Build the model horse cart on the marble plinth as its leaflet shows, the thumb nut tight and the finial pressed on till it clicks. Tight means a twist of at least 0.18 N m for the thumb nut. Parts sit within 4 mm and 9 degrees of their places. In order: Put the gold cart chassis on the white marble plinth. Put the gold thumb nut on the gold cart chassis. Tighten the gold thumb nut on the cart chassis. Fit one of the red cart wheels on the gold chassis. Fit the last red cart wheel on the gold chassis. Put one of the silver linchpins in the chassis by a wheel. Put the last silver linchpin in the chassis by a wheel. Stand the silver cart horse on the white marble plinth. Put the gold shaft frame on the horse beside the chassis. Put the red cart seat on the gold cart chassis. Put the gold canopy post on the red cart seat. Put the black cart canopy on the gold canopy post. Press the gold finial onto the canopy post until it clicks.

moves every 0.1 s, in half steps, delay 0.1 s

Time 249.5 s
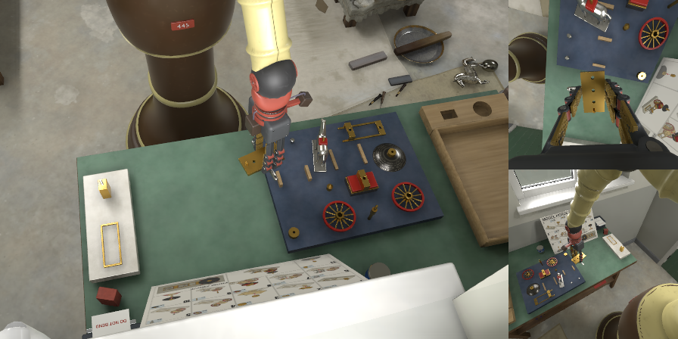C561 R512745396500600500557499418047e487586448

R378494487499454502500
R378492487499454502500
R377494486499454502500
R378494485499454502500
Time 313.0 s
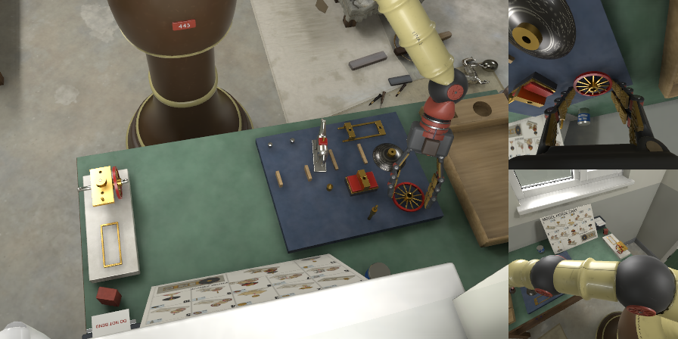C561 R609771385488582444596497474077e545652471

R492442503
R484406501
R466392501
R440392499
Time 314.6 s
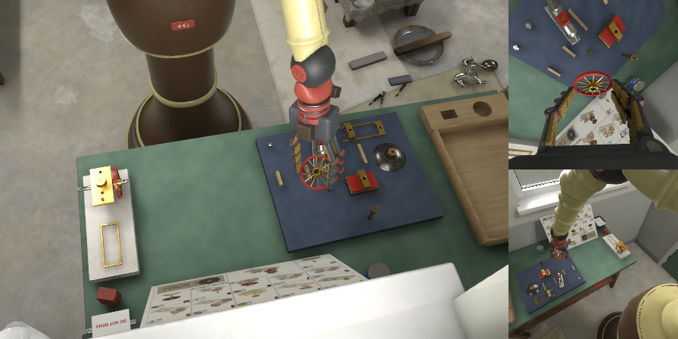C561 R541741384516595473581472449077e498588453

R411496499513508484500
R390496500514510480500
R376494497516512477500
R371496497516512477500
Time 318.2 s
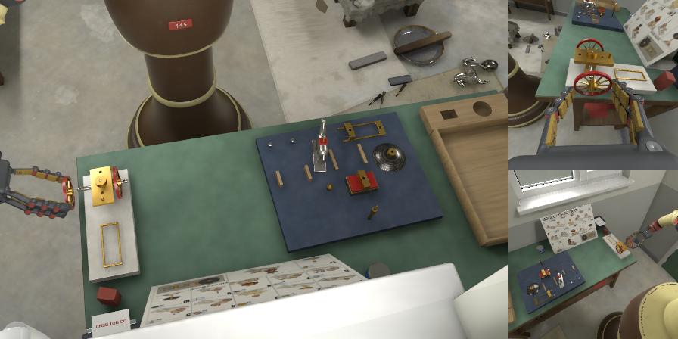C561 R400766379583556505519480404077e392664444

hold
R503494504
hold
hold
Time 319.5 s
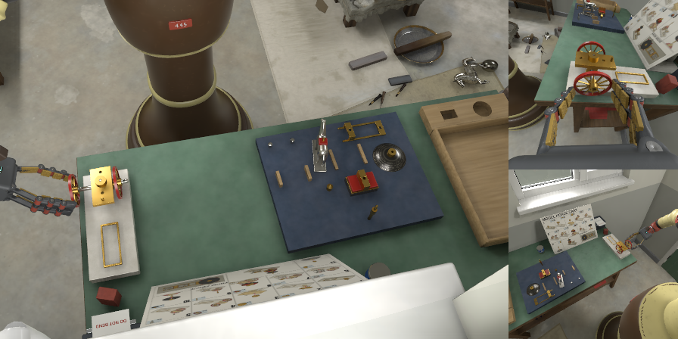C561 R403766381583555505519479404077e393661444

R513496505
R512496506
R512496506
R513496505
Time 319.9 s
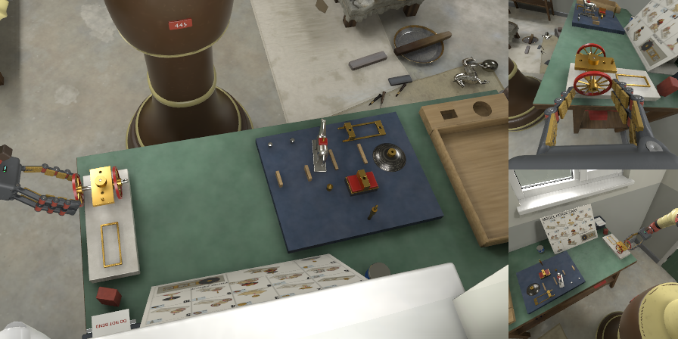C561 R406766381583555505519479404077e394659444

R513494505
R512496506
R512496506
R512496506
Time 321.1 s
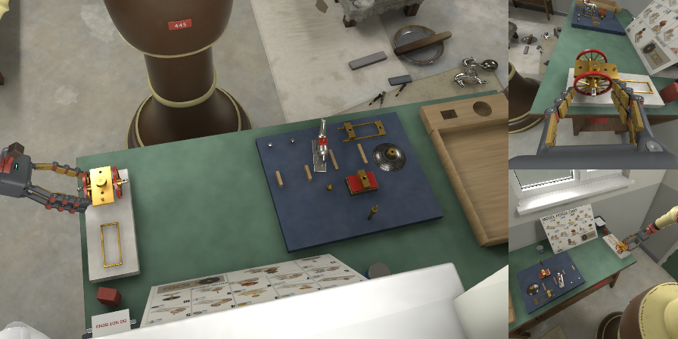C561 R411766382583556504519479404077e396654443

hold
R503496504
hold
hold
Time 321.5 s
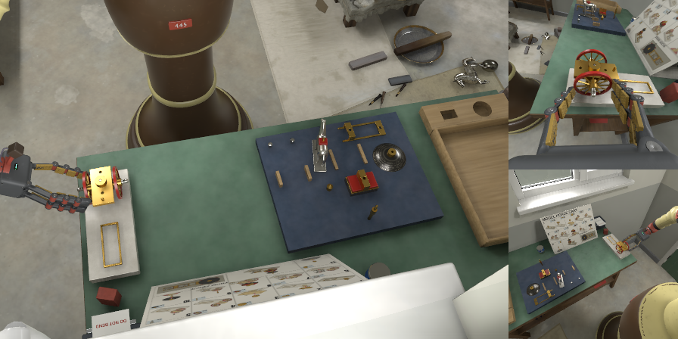C561 R411766382583556505520479404077e396655443

hold
R505498503500500500511
hold
hold
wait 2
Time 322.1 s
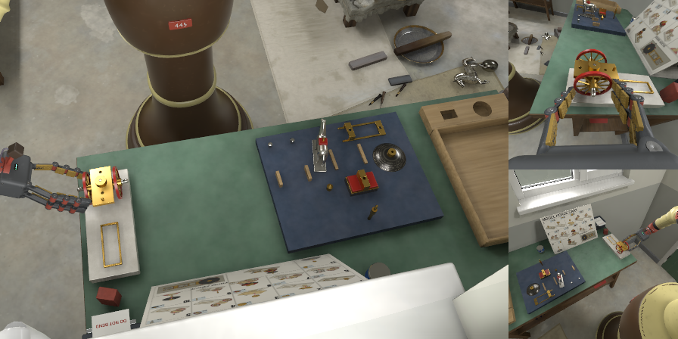C561 R411766382583555505519479404080e396655443

hold
hold
hold
hold
hold
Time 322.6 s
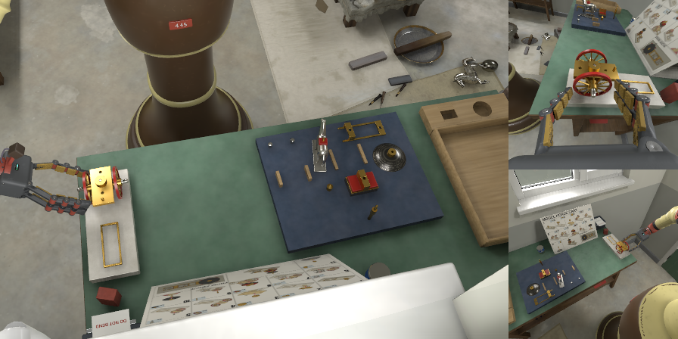C561 R411767382583555505519479404089e396655443

hold
R501496503
hold
R500496504
hold
R501496503
hold
R497490501
R483474498
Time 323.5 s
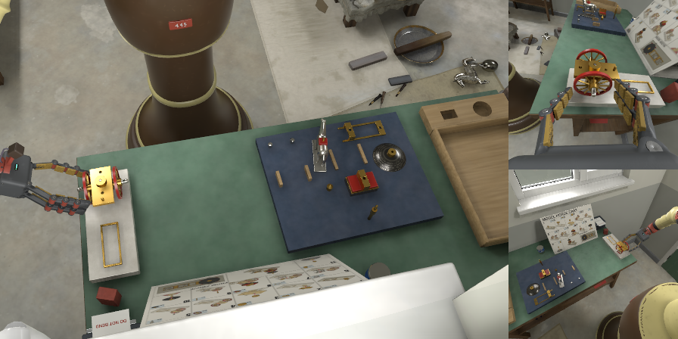C561 R411767382583555505519479404088e396655443

R471450496500500500460
R472418497500500500460
R494398504500500500460
R539406516499498502500
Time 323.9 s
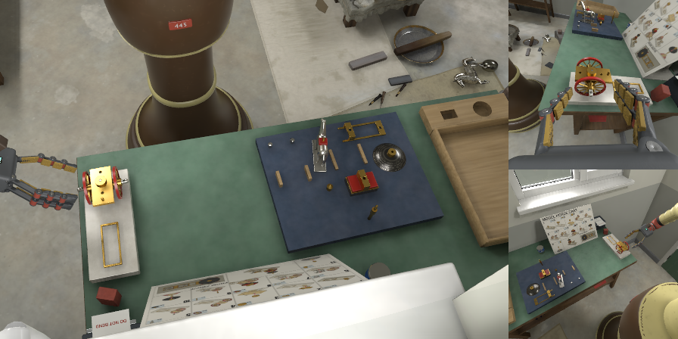C561 R406752381583556504519479404085e394643444

R581432530495490506460
R600462538485472517460
R602480538478458525460
R607492541477454527464
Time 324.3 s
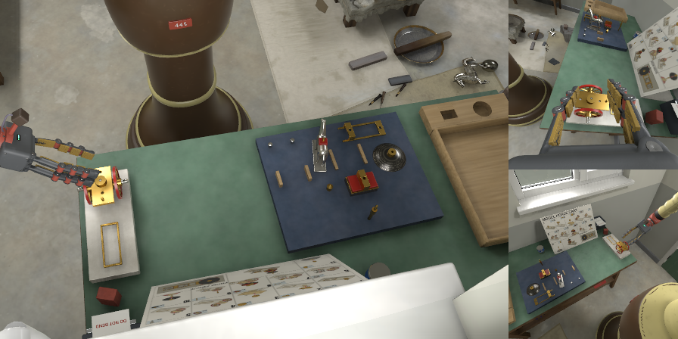C561 R424743388575565511537473411051e407620444

R612496544478458525500
R614496545479462523500
R614496545480466521500
R615496543482466522500e602448516
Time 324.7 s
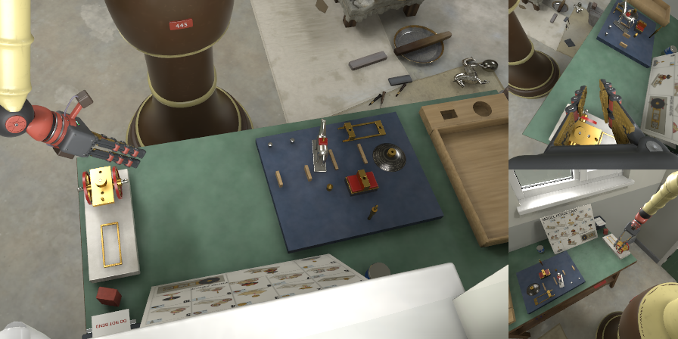C561 R448743396558579518564469430025e427604446

R615496543482466522500e603456523
R615496543480464521500
R614498545480464521500
R615498543480466521500
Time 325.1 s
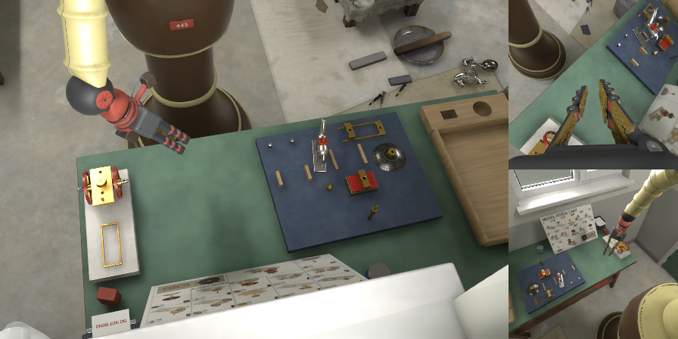C561 R469743404541589519582473450024e444596450

R613496542481466520500
R613496542481466520500
R611498541480464521500
R606502538478460525500
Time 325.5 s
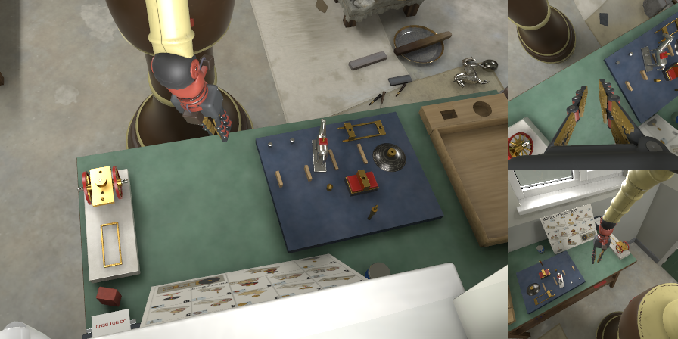C561 R497743413519597513597484480024e470587460

R598508537476458526500
R590520535480464521500
R579538529486474515500
R565564522
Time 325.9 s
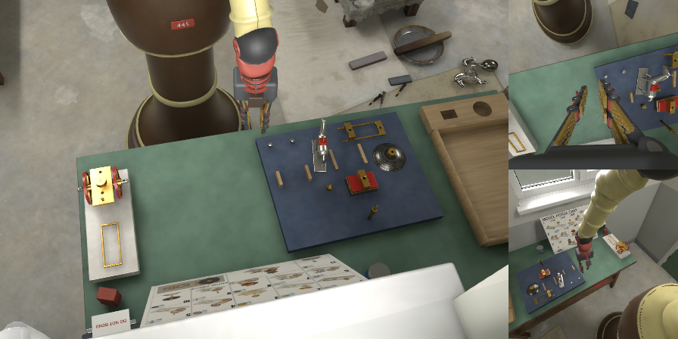C561 R517748420500600501600500507024e490588465

R549580518497496501500
R525572513
R506548505
R496520503
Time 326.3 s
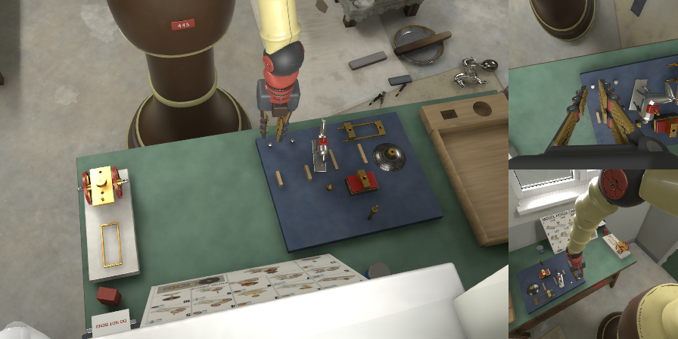C561 R525763423499600500600501509024e498600462

R495504502
hold
hold
hold
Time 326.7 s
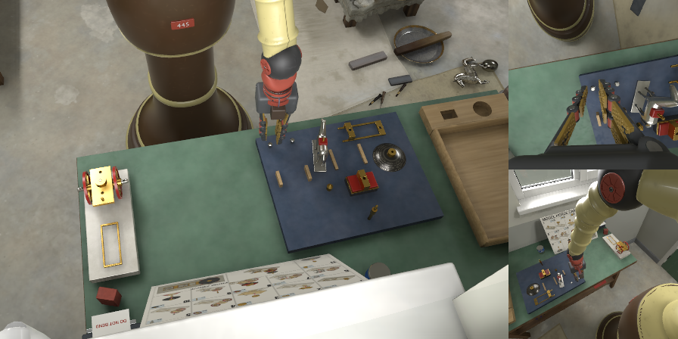C561 R524764423500600500600500509024e498600462

hold
R496496500
R494496499
hold
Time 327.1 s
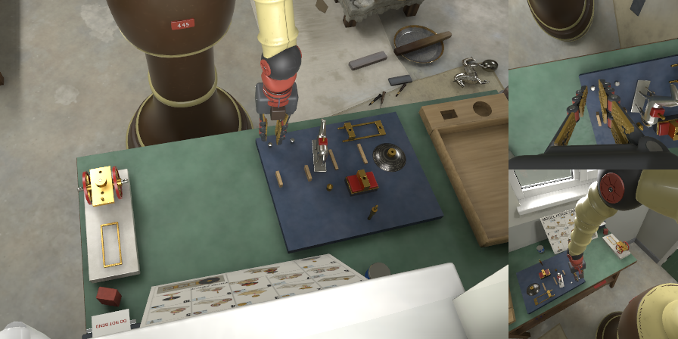C561 R524764422500600500600500509024e498601462

R497498501
hold
hold
R499510502
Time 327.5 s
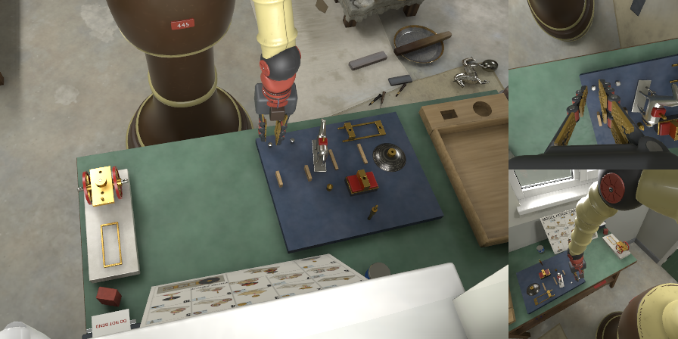C561 R524764422500600500600500509024e498601462

R498522504
R498528504
R499524502
R499514502
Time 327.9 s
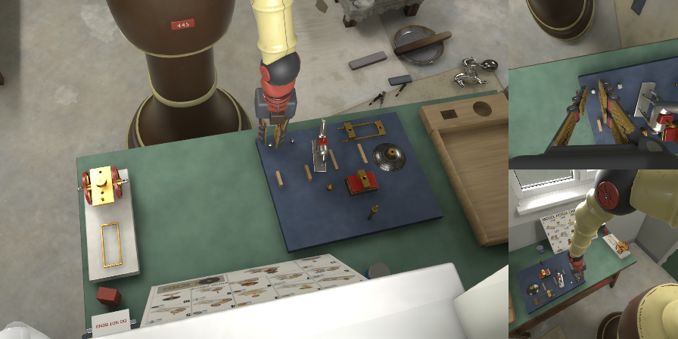C561 R524770423500600500600500509024e499605460

hold
R497496501
R496496503501500498476
hold
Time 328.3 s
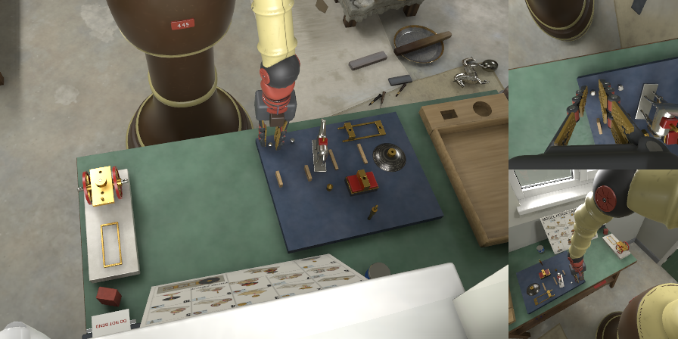C561 R524771423500600500600500509024e499606460

hold
hold
hold
hold
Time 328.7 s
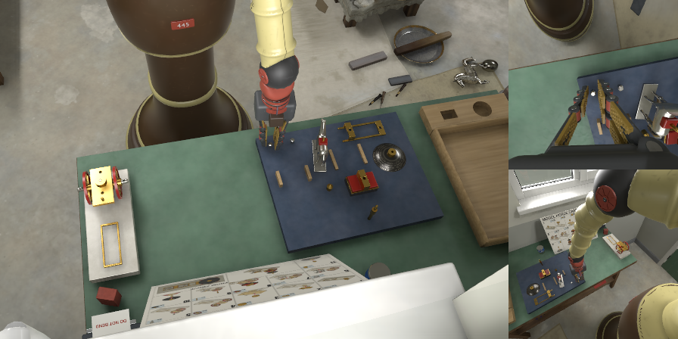C561 R524771423500600500600500509013e499606459

R497496501
hold
hold
hold
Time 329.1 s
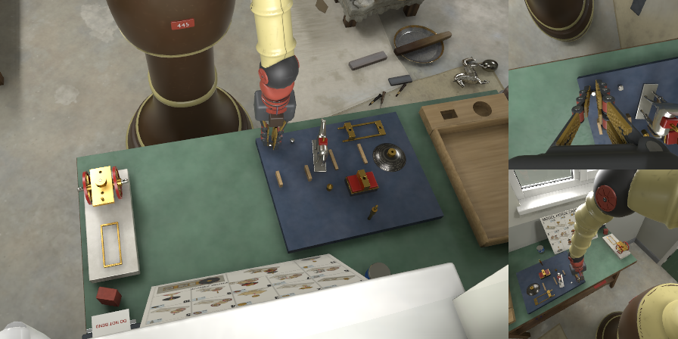C561 R524771423500600500600500509011e499606459

hold
hold
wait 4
R495474502
R487452498500502500500
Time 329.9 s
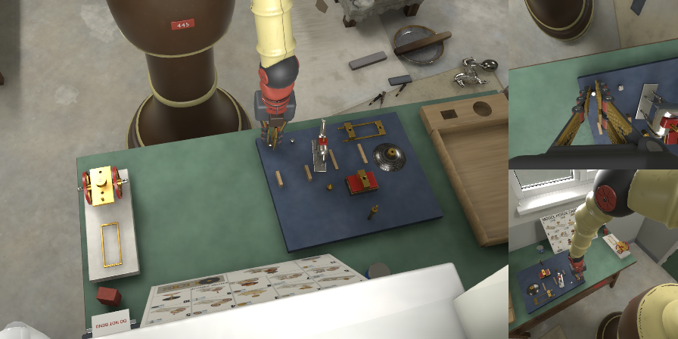C561 R524771423500600500600500509011e499605460

R455442484500508500500
R416452471500516500500
R392462461500532500500
R385472457502544501500
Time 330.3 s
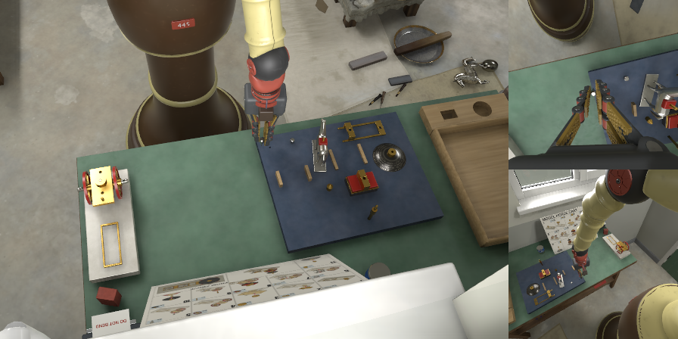C561 R512760418501600500600499500011e488596459

R385478457501544503500
R387480458501540503500
R389480459499538502500
R387480458499538502500
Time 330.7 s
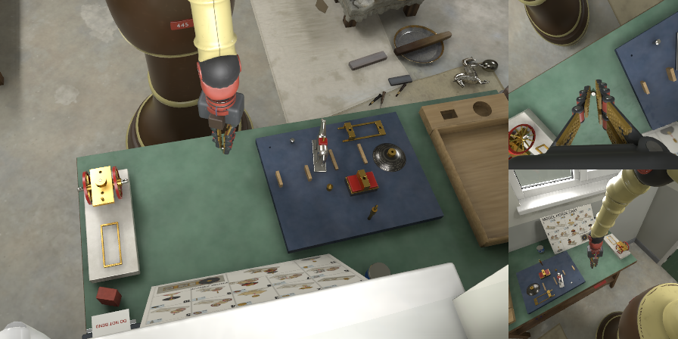C561 R488756409502600501595499470011e472593455

R384480459498538504500
R383480456498538504500
R385480457499542502500
R385482457501544503500
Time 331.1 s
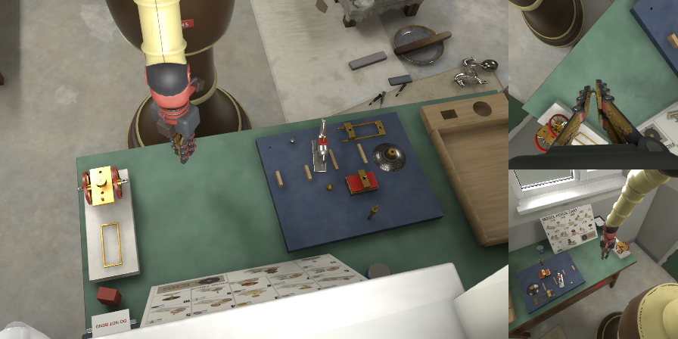C561 R467753401501600500585499448011e461592453

R389486457501542503500
R397492461499536502500
R422500469499522502500
R448508483
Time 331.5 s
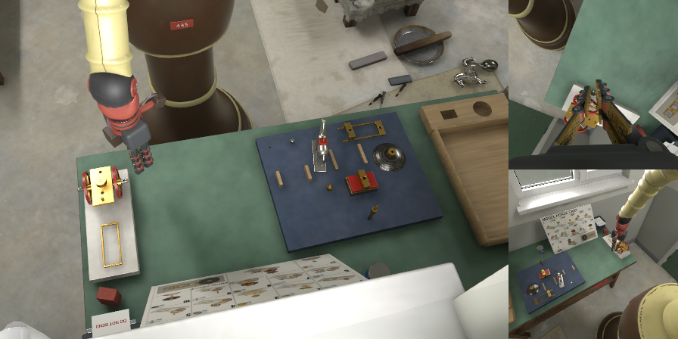C561 R442750391501600500565499424011e445594449

R477508493498502504500
hold
R502496501
hold
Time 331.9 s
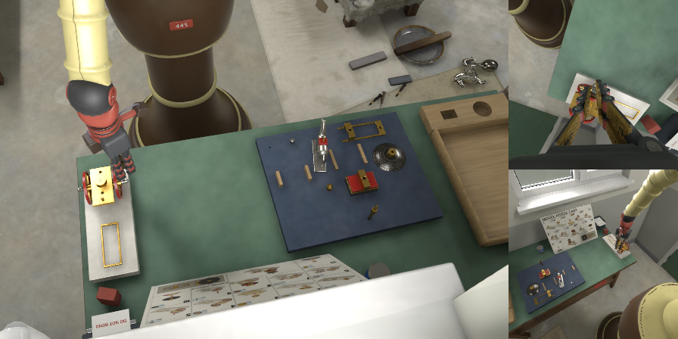C561 R437752389500600499563500423011e444595448

hold
hold
R504496502
hold
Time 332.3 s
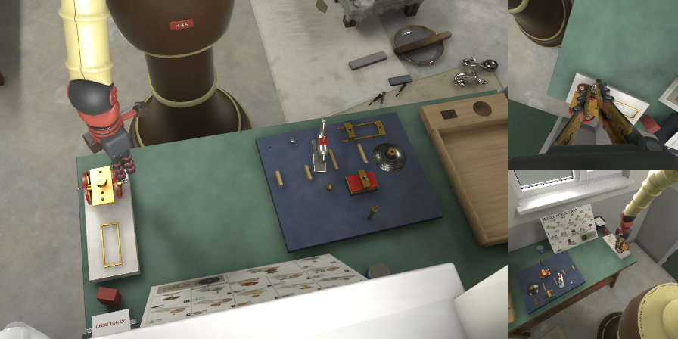C561 R437752389500600499563500423011e444595448

hold
Re504516502
hold
hold
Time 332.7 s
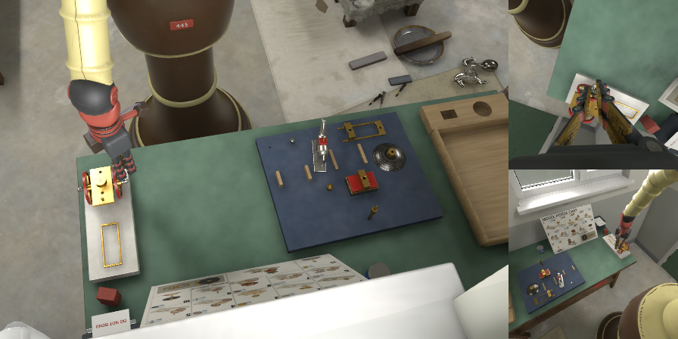C561 R437752389500600499563500423011e444596449

R501498503
R498500499
R496500498
R498504499
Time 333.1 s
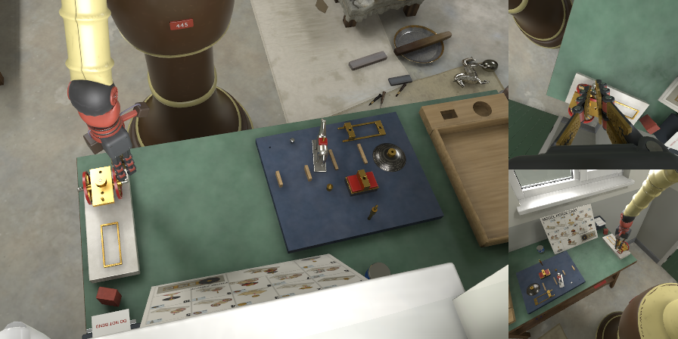C561 R437752389500600500563500423011e444596448

R501506503
R501506503
R501506503
R501506503
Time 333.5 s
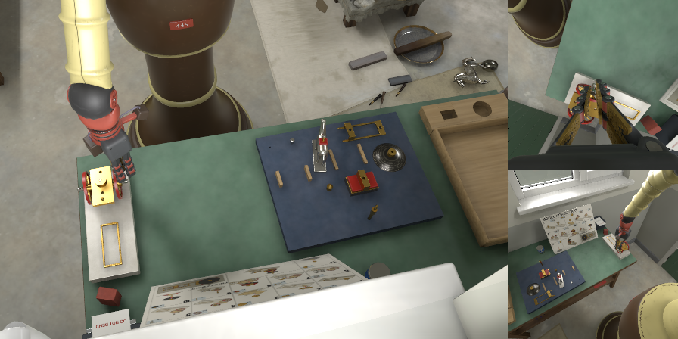C561 R437754389500600499563500423011e444597448

R501508503
R501506503
R501506503
R501506503
